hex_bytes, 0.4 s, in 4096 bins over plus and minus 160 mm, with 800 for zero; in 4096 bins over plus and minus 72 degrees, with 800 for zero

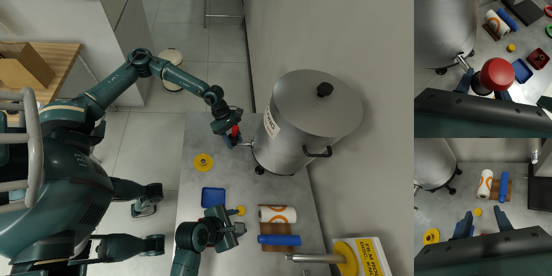R 105 651 63, 65 73 22, 32 0 -95, 48. L 118 686 360, 43 74 -52, -77 -1 -64, 42. Base. Camera 839, 1 87 48, 100 -1 0

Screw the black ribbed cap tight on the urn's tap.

8008008008008008009077FB81580C77E7F887BB36800800800
